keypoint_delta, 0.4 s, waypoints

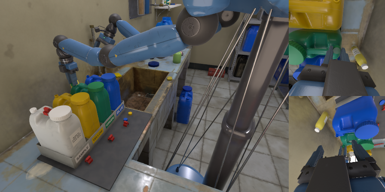R -282 313 987, -49 85 -20, 75 29 -59, 94. L -416 421 822, 0 100 0, -85 0 53, 26. Base. Camera 1039, -1 53 85, 100 1 0

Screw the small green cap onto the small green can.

R500500500 L499501500537500497464500504
